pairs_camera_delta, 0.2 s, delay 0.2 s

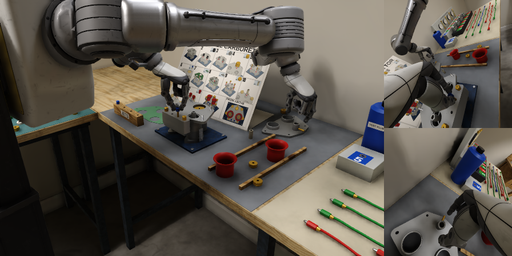R 368 -49 1132, -7 80 60, 65 49 -58, 35, tips 13 16 134, 16 86 136, 6 47 80, -11 43 71. L -46 -69 1047, 8 89 44, -99 3 11, 1, tips 16 -38 134, 17 -61 135, 7 -49 68, -11 -47 60. Base. Camera 537, -2 -89 -45

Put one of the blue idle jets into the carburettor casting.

R: position x=+0 y=+0 z=+0 grip=+1 thumb thumb_x=+0 thumb_y=+0 thumb_z=+0 index index_x=+0 index_y=+0 index_z=+0 middle middle_x=+0 middle_y=+0 middle_z=-1 ring ring_x=+0 ring_y=+0 ring_z=+0 | L: position x=+0 y=+9 z=+5 grip=-1 thumb thumb_x=+2 thumb_y=-14 thumb_z=-5 index index_x=+2 index_y=+13 index_z=-5 middle middle_x=+0 middle_y=+1 middle_z=+0 ring ring_x=+0 ring_y=+1 ring_z=+0
